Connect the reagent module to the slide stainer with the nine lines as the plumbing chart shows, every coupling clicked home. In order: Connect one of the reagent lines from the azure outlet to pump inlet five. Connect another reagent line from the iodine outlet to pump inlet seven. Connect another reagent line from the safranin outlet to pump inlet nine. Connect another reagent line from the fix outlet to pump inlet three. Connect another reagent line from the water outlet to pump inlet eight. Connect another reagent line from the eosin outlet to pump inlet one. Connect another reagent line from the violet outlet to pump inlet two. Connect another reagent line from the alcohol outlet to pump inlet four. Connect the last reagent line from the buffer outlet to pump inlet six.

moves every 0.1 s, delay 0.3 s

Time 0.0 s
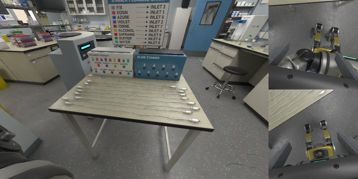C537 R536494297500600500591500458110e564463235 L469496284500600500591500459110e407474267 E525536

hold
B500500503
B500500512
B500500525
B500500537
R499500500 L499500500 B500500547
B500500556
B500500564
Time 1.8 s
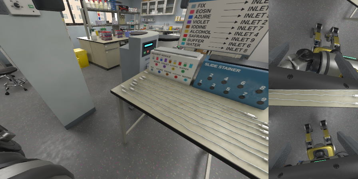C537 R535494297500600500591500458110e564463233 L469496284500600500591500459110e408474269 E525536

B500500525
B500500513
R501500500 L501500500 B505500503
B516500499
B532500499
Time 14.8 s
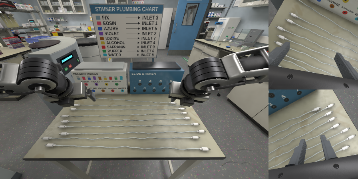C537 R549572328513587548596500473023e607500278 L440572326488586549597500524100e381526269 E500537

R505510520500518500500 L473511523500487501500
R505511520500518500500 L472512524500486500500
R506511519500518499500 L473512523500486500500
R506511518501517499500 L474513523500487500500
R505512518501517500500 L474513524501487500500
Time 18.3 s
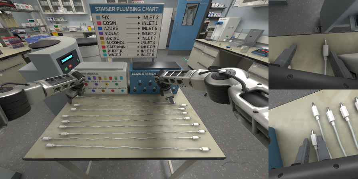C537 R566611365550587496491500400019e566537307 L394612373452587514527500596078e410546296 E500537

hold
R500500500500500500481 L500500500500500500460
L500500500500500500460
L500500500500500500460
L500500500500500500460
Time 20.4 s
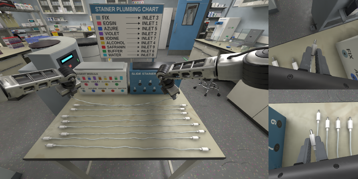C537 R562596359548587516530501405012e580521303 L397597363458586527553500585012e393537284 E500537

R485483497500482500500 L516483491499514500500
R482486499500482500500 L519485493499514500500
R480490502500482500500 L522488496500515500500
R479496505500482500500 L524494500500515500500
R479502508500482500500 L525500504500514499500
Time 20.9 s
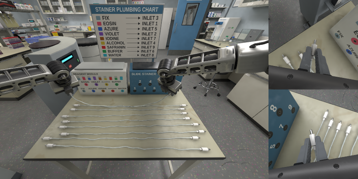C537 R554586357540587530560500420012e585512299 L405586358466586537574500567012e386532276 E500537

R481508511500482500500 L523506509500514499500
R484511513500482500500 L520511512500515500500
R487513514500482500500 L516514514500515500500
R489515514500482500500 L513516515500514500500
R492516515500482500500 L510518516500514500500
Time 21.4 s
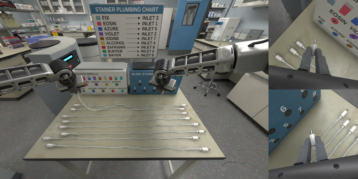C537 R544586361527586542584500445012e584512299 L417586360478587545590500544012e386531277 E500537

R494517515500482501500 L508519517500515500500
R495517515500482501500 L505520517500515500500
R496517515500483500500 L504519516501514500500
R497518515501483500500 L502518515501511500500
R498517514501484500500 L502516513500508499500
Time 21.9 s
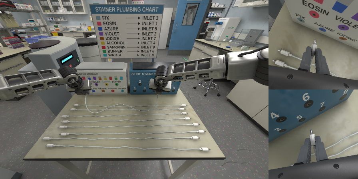C537 R539595369511587548597500477012e584518301 L423595368491587549599500517012e390535281 E500537

R499515512500490500500 L501512510500505500500
R499511509 L501508507
R499506505 L500504503500500500500
hold
hold
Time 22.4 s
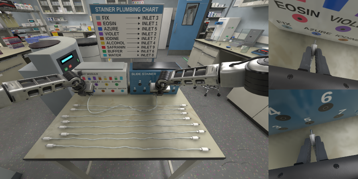C537 R537604377499587550600500502012e584525302 L424604375500587550600500501012e393539284 E500537

L500500500
hold
hold
R501500504 L500500505
R501500508 L499500509
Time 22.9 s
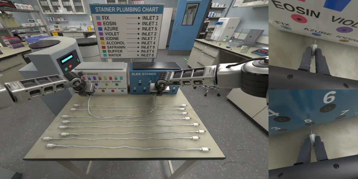C537 R537605377499587550600500502012e583527302 L424605376500587550600500501012e394540285 E500537

R500501509 L500500510
R500501509 L500500509
R499500508 L500500508
R499500508 L500500509
R500500510 L500500511
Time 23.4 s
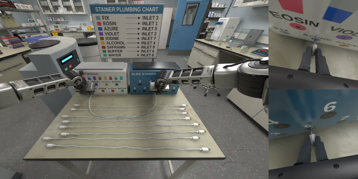C537 R538605380499587550600500502012e581528303 L424605379500587550600500501012e396540287 E500537

R500500512 L500500513501499500500
R500500513 L499500516
R500500515 L499500517
L499500517
hold
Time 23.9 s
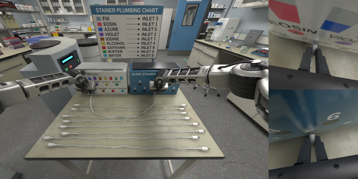C537 R537605384499587549600500501012e578530305 L424605382499588547600500502012e399541291 E500537

R500500511
hold
hold
L500499518
L500499519
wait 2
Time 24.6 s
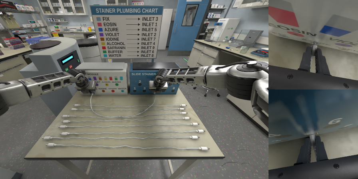C537 R537605385499588548600500501012e577531306 L424605383499589546600500502011e401541292 E500537

R500500505 L500499508
R500500499e505490498 L500499500
R500500498e503493499 L500499498
Le496496497
hold
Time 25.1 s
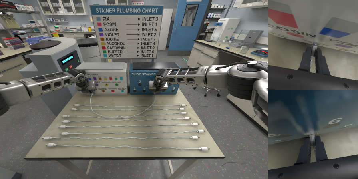C537 R537605385499587549600500501012e578530305 L424605382499588547600500502012e400541291 E500537

L500498499
L499498499500500500500
L500498500495500500500
L500497501490500500500
L500498501493500500500
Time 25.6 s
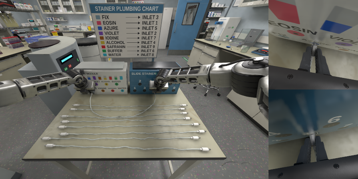C537 R537604383499587550600500502012e579528304 L424604381499587550600500502012e398539289 E500537

hold
hold
L499499504
L499499508500500500500
L499499511
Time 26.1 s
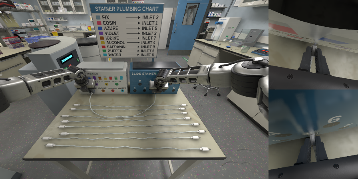C537 R537604384499586550600500502012e579528304 L424604381500592540600500502012e402539292 E500537

L499499514
hold
hold
L499499510
hold
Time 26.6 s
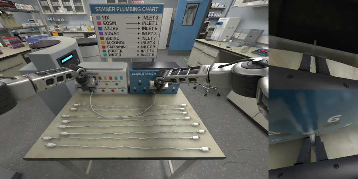C537 R537604384499586551600500502012e578528304 L424604383500593537600500502012e405539294 E500537

L499499509
L499499505
L500499500
L500499499
L500499499
L499499499
hold
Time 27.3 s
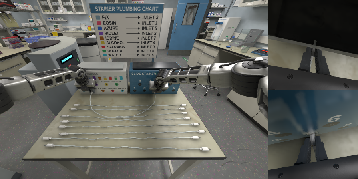C537 R537604383499586550600500502012e579528304 L424604382500592539600500502012e404539293 E500537

R500500499500501500511 L499499499500500500511
hold
R501500499 L500499499
hold
R500499500
hold
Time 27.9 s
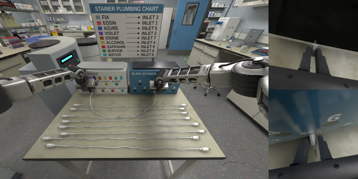C537 R537604383499587550600500501023e579528304 L424604382500592540600499501012e403539293 E500537

R500498500 L500499499501500501500
R500491496500501500500 L500492496504499501500
R500483491500503500500 L500484492507497500500
R501479488500509500500 L499482490507491500500
R503479488500515500500 L499484491506486500500
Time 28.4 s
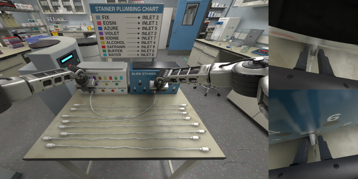C537 R537604383499587550600500501023e579528304 L424604382499591541600500502023e403539292 E500537

R506480488499518500500 L499485492503483500500
R508481488499519500500 L498485490501482500500
R510483487500519500500 L498485490500482500500
R513486486500518500500 L497487489499482500500
R517489487500518500500 L497488488499482500500
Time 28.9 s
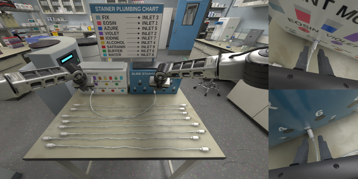C537 R539594377509587549598500481023e581520302 L424595378490587549598500521023e396534288 E500537

R519492488500519499500 L495489487500482500500
R520495488499519499500 L493490487500482500500
R520497488499518500500 L491493487500482500500
R521500489500518500500 L491497486500483500500
R522502490500518500500e503497498 L490501486500482500500
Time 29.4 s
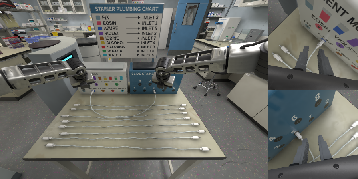C537 R547586370526586543585500448023e582514301 L422588371474587543585500552023e397531288 E500537

R522504491500518500500 L489504487499482500500
R522506491500519500500 L489508489499483500500
R522509491500519500500 L489510490500482500500
R521509493500518500500 L490512491500482501500
R520511494500518500500 L491513493500482501500
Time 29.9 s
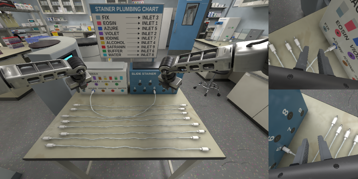C537 R558586365539587531562500422023e584513299 L417586364462587532563499578023e397530288 E500537

R520513494500518500500 L491514494500482500500
R519514494499518500500 L492515495500483500500
R517515495500519500500e501517503 L492515496500483500500
R515518496500519500500e500520503 L493516497500482500500
R514519497500517500500e497518504 L494517498500483500500
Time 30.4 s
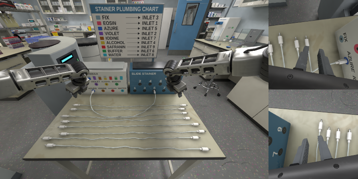C537 R570592361547587516531500405023e585517300 L411593359453587517533500594023e399533290 E500537

R510518498500512500500e496513503 L495516499500488500500
R507515499500506499500e497511502 L495513499500492500500
R504508500500502500500 L497508499
L499503500500499500500
R500499500500500500500
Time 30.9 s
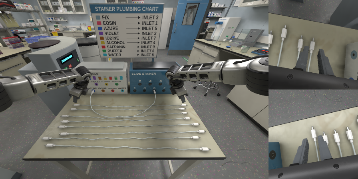C537 R578602359550587500500500400023e585525301 L408602358450586502503500600023e404538293 E500537

hold
R501501500
R504506500500499500500 L497505500500502499500
R508511500500498499500 L494511501500503499500
R508515500500497499500 L494515501500503500500
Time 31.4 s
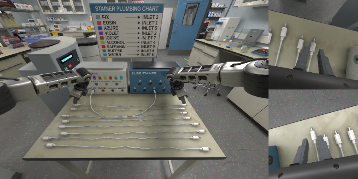C537 R579603359550587499498500400023e584527302 L407604357450587500499500600023e405539294 E500537

R506517500 L495516500500503500500
R504514500 L497514500
R502510500 L498510500
R500506500 L500505500
hold
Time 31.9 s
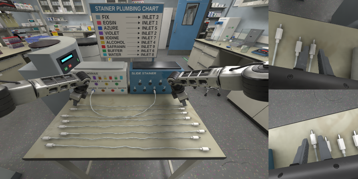C537 R582609359551586500501500400023e585530302 L405609358451587502504500600023e404542293 E500537

hold
R500499500500500500477 L500500500500500500477
hold
R500500500
hold
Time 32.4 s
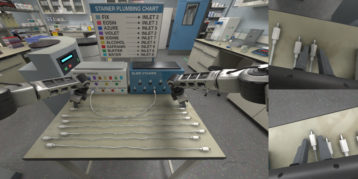C537 R582612359551586500501500400023e585532302 L404612358451587502504500600023e404543293 E500537

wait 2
R499490498500497500500 L501490498500502500500
R498481497500494500500 L503480496500504500500
R497475496500490501500 L504474495500509500500
R496476496500485500500 L506474495499515500500e484482489
R495476497500482500500 L508474495499518500500
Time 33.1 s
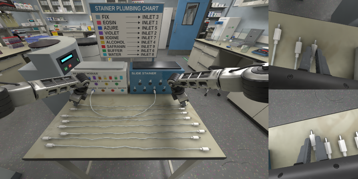C537 R582609358551586502504500400012e586530301 L405609357451587503506500600012e404542292 E500537

R493476497500481500500 L511474496500518500500
R492476497500482500500 L513476496500518500500
R490477498500482500500 L515477497500518500500
R488479498500482500500 L518479498500517500500
R486480499500482500500 L520481499500517500500
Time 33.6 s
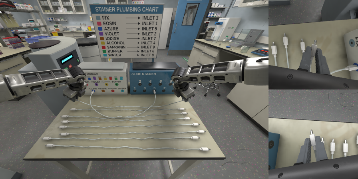C537 R579597356547586518534500406012e594520296 L409596355454587518535500594012e396534287 E500537

R483482501499482500500 L523484501500518500500
R481485503499482500500 L525488502500518500500
R479491506500482500500 L526492505500518500500
R478497509500482500500 L527497508499518500500
R480503512500482500500 L526502510499518500500
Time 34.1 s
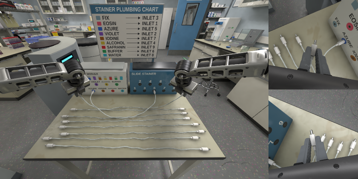C537 R571586356539586532564500423012e599513292 L420585354462587532564500576012e392530284 E500537

R483509514500482500500 L524507512500517499500
R486513515500481500500 L522511513501518499500
R488515516500481501500 L519514515500518500500
R490516516501482501500 L515517516500518500500
R492518516501482500500 L513519517500518500500
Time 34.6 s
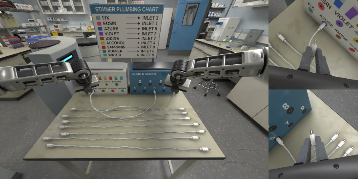C537 R561587362526586543586499449012e597513293 L434586359475587543586500551012e395529287 E500537

R494519516500482500500 L509520518501518500500
R496518516500482500500 L507520518500518500500
R497518516500482500500 L505520517500517500500
R498518515500484500500 L504519516501514499500
R498516513500490500500 L502516513500508499500
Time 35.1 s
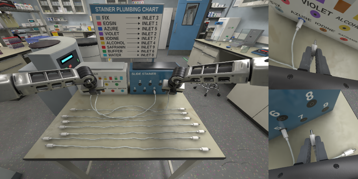C537 R556596371509586549598500482012e596520295 L441596369491587549598500518012e398534289 E500537

R499512510 L500512510500503500500
R500506505 L500506505
hold
L500499500
hold
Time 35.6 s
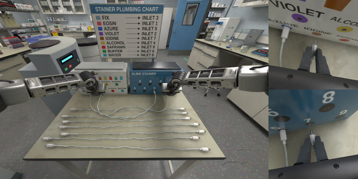C537 R555605377500587550600500501012e594527297 L442605376500587549600500501012e402539291 E500537

R500500501 L500500501
R500500505 L500500505
R500500508500500501500 L499500509
R500500509 L499500509
R500500508 L500500508
R500500508 L500500508
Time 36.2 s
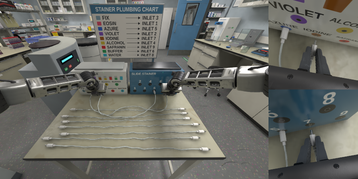C537 R555605378500586550600500501012e593527297 L442605377500587550600500501012e403539292 E500537

R500500508 L500500508
R500500509 L500500510
R500500512 L500500513
R500500513 L500500513502500500500
R500500514 L500500515
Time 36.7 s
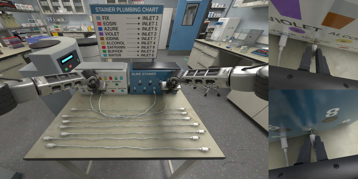C537 R555605383499587550600500501012e591529299 L442605381500587549600500501012e406540295 E500537

R501500513
L500500511
R500500510
hold
R500500509 L500500510
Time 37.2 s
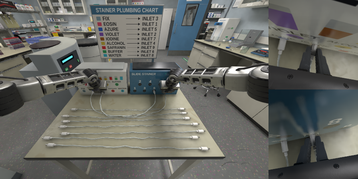C537 R555605385499587549600500501012e588530301 L442605384499588548600500501012e409540297 E500537

R500500505e499495501 L500500505
R500500500 L500500500
R501500499 L500500499
R501500499
hold
hold
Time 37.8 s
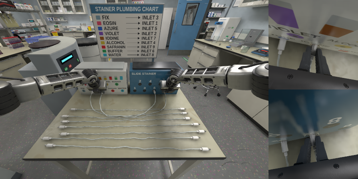C537 R555604384499587550600501501012e589528300 L442604382499587550600500501012e407540295 E500537

hold
hold
L500499498
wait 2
R500500498500500499511 L500499498500500500511
hold
R500499499499500500500
hold
R500499499 L500499499
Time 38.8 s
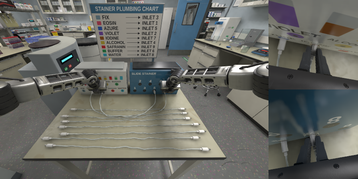C537 R555604384499586551600500501014e590528299 L442604382499586550600500501017e406540294 E500537

R500492495500501500500 L500491495500499500500e497491500
R500483492500503500500 L499483491500497500500
R500480490500509500500 L499479489500491500500
R501482490500515500500 L498480488500485500500
R502484489500518500500 L496480488500482500500
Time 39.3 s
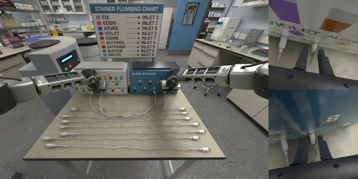C537 R555603383499587550600500501023e590527299 L442603381499587550600500502023e405538294 E500537

R502484488500518500500 L493482486499482500500
R502485487500518500500 L491484485499482500500
R503486486500518500500 L489486484500482500500
R505488485500518500500 L487488484500482500500
R506489485500518500500 L485491483500482500500
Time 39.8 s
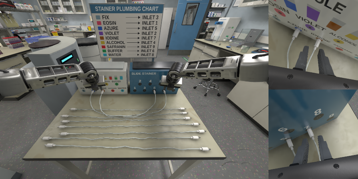C537 R556593377512587549597501475023e591519298 L440592374486587548596500528023e403532293 E500537

R506492484499518500500 L484494483500482500500
R507494483499518500500 L483497484499482500500
R509497482500518499500 L482500485499482500500
R510500482500518499500 L482502485500482500500
R510503483500518500500 L481504485500482500500
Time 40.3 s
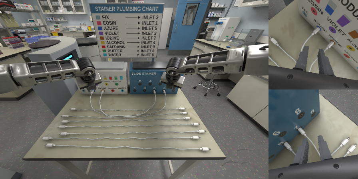C537 R559586369528587542583501444023e590514297 L433586365471586541581499559023e400529290 E500537

R510506484500518500500e499498500 L480506486499482500500
R511509485499518500500 L481508487499482500500
R510510486500518500500 L481510488500482501500
R510513487500518500500 L482511489500482501500
R510514489500518500500 L482512490500482500500
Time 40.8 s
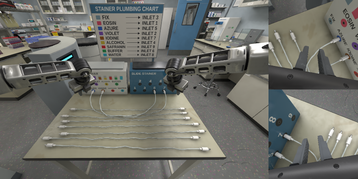C537 R564587359541586530559501419023e590513297 L423587357459587528556500583023e397529288 E500537

R509516491499518500500 L483515491500482500500
R509516492500518500500 L484516492500482500500
R508517494500517500500 L486518493500482500500
R507518495500517500500 L487519495500483500500
R506517497500513500500 L490518497500488500500
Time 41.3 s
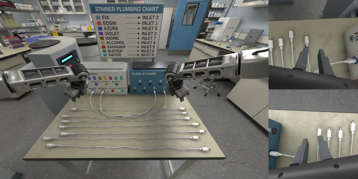C537 R570594353548587514528500404023e589516298 L413594351452587513525500597023e396532288 E500537

R505515498500507500500 L494515498500494500500
R503508499500503500500 L497508499
L499502500
R500500501
hold
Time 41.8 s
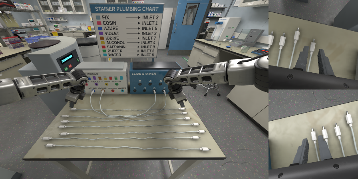C537 R573603350550587501502500400023e587523300 L407603348450587500499500600023e398537289 E500537

R500500500
hold
L500500501
hold
hold
hold
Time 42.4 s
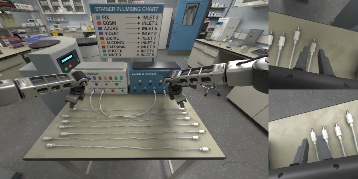C537 R574604351550586501501500400023e587523300 L406604348450587500500500600023e398538289 E500537

R503506500 L497506500
R507512501e506512498 L494512500500501500500
R507516501e505516499 L494516500
R505516500 L496516500500501500500
R502513500 L498514501
R501510500 L499510500
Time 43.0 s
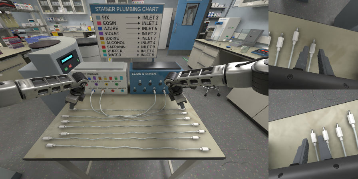C537 R575606351550587501501500400023e588526300 L405606349450587500500500600023e398539289 E500537

L500505500
R500502500
hold
R500500500500500500477 L500500500500500500477
hold
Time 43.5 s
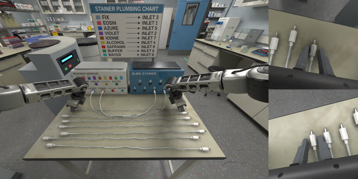C537 R576612351550586501501500400023e588530300 L404612349450587500501500600023e398541289 E500537

hold
hold
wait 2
R500491500500497500500 L501489500500501500500
R499482501500494500500 L503478501500503500500
R498478501500489500500 L507471502500509500500
